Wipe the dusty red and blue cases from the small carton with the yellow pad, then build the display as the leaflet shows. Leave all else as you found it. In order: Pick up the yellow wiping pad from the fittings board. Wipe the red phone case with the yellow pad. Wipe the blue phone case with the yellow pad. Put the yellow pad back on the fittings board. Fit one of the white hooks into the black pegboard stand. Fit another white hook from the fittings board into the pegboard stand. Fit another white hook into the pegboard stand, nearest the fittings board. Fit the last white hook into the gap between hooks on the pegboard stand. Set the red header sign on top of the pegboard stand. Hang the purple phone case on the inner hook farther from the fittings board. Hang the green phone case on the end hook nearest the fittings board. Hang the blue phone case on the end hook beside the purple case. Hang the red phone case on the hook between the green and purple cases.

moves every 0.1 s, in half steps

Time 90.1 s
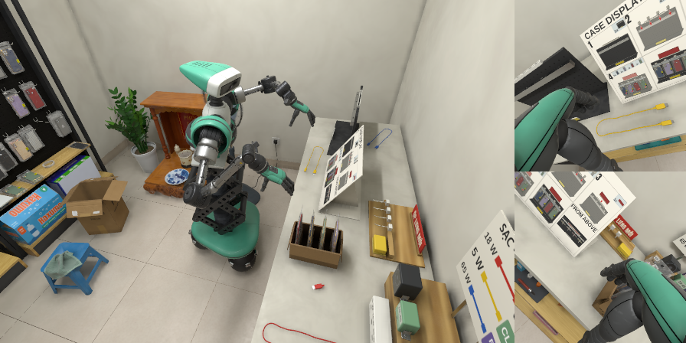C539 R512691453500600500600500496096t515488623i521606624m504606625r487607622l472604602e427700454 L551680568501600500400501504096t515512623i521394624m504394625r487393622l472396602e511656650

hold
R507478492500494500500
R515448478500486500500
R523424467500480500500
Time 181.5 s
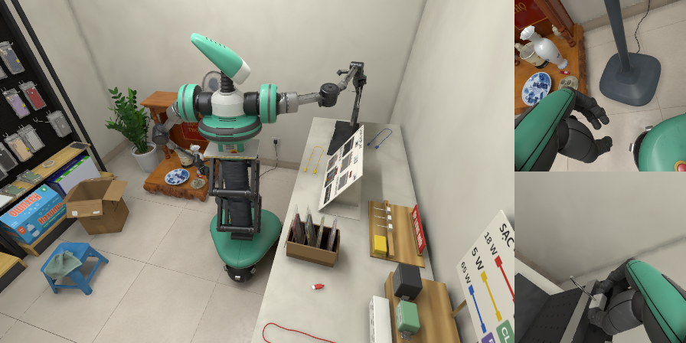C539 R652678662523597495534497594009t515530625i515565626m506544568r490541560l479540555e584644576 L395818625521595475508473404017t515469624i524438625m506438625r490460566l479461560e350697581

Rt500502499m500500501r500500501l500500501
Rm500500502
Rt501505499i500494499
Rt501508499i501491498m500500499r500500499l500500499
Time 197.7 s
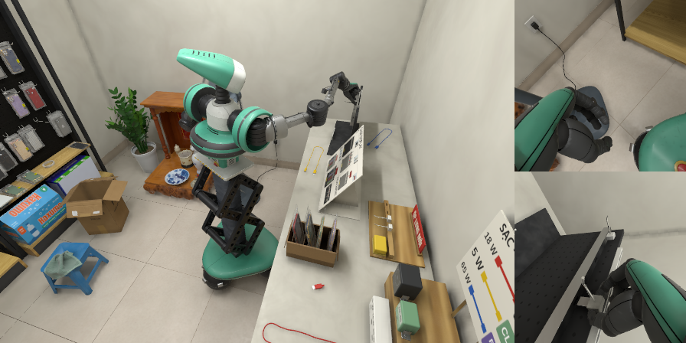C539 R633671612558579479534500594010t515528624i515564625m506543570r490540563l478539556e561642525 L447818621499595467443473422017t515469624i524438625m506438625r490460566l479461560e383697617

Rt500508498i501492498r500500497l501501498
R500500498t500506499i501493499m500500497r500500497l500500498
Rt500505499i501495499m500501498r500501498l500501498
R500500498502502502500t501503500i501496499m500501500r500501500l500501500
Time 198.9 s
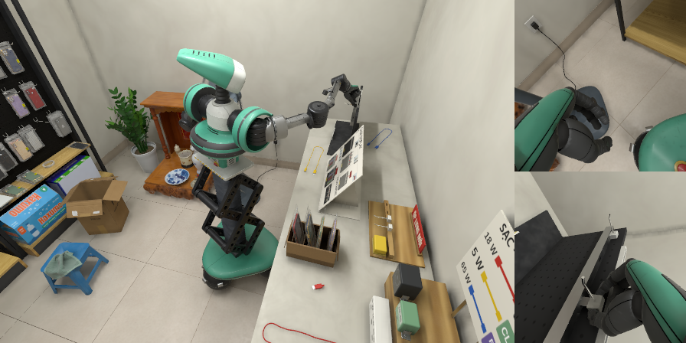C539 R633674612555581481534499594010t515529624i515564626m507544570r490541562l479540556e561644524 L447818621499595467443473422017t515469624i524438625m506438625r490460566l479461560e383697617

Rt501507499i501492498m500500497r500500497l500500498
Rt501505499i501493498m500500497r500500497l500501498
R500504500t501504499i501495499r499501498
R500512500t500503499i500497499m499500500r499501500l501500500
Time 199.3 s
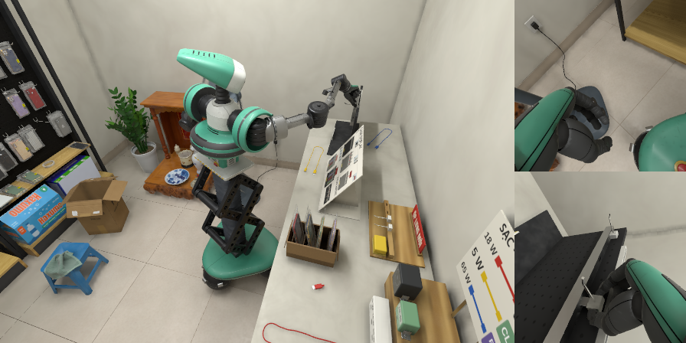C539 R633674612555581481534499594010t515528624i515563625m507544566r490541559l478541553e561644524 L447818621499595467443473422017t515469624i524438625m506438625r490460566l479461560e383697617

R500518500m500500502r500500502l500499502
R500520500t500503500i500498500m500500503r500499503
R500514500t500504499i500496499m500500503l500499502
R498506500t500506499i501494499m500500501r500500501l501500501
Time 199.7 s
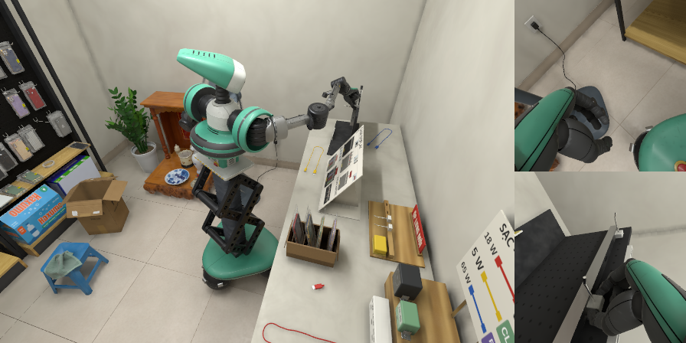C539 R634678612555581481534499594010t515528624i515564626m507543569r490541562l478540556e561646524 L447818621499595467443473422017t515469624i524438625m506438625r490460566l479461560e383697617

Rt500504499i501495499l501500500
Rt500503499i500496499
R500500500i500497499m500500501
Rt500501500i500498500
Rt500501500i501500500m500500499
Rt500499500i500501500m500500499
Rt500499500i500502500
Rt500498500i499502500
Rt500497500i500503500
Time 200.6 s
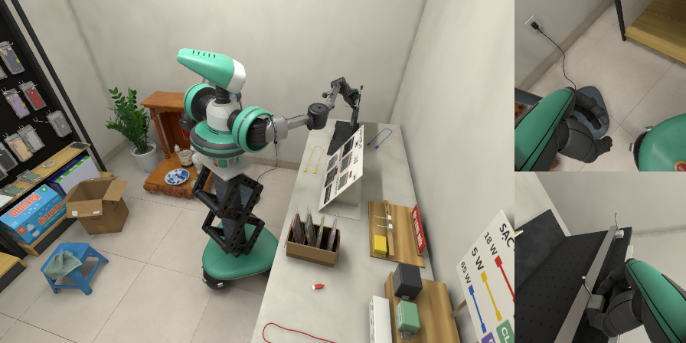C539 R633678612555581481534499594013t515527624i515566626m507543569r490541562l479540556e562646523 L447818621499595467443473422017t515469624i524438625m506438625r490460566l479461560e383697617

Rt500495500i500506500m500500502r500500502l500500502
Ri500505500
Ri500502499m500500502r500500502
Rm500500502r500500502l500500502
